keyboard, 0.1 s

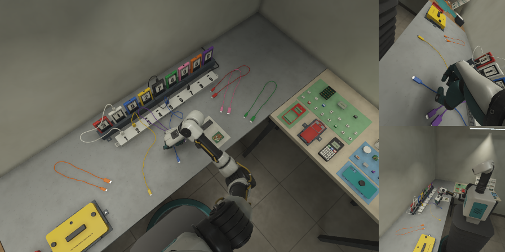R -69 1082 333, -3 100 0, -93 -3 -38, 7, tips 18 31 106, 18 62 108, 7 43 74, -10 40 66, -21 40 59. Base. Camera 1143, 1 93 38, 100 -1 0

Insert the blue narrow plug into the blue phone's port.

> d1 f10 s2 k1 l1
